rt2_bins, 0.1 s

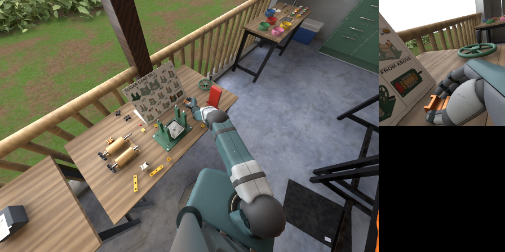R 623 538 779, 13 84 -53, 99 -10 9, 27, tips 15 23 125, 21 67 126, 4 64 126. Base. Head 26 61. Camera -1 202 1626, 44 21 -87, 44 -90 0

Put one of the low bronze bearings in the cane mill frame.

0 128 128 128 128 128 128 229 129 134 126 128 124 127 128 127 127 128 128 128 128 128
